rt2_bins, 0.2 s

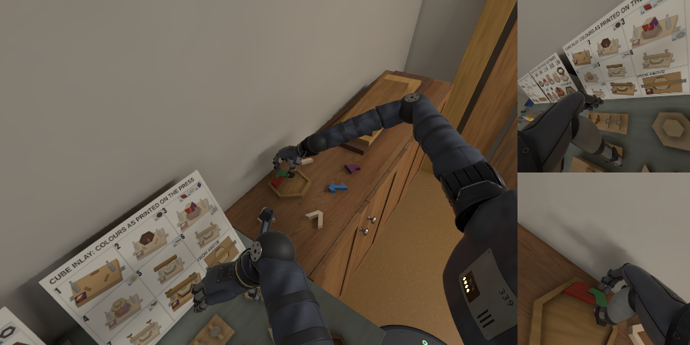R 519 -593 883, 15 -5 -99, 84 -51 16, 30, tips 15 25 124, 23 69 125, 6 69 125, -10 40 66, -21 39 60. L 610 7 1055, 0 0 -100, -100 0 0, 96, tips 15 12 123, 21 -106 124, 4 -106 125, -13 -107 122, -28 -104 102. Camera 472 272 1651, 13 -74 -66, -99 -10 -8

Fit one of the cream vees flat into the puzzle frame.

0 105 100 128 131 135 94 190 128 130 128 128 126 128 128 126 128 128 128 129 128 128 128 128 128 128 128 128 128 0 128 128 128 128 128 128 128 128 128 128 128 128 128 128 128
